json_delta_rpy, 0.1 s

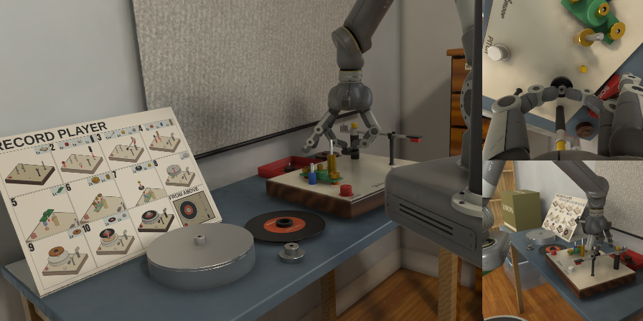R 567 -13 106, 4 4 -100, 64 76 5, 10, tips 0 -19 158, 30 108 170, 0 14 161, -30 103 172. Base. Camera -485 604 390, 93 -28 -24, -31 -95 -9

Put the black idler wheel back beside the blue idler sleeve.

{"arm": {"position": {"x": -2.7, "y": 6.2, "z": 16.8}, "grip": 0.00, "index": {"index_x": 0.0, "index_y": -2.0, "index_z": 1.3}}}
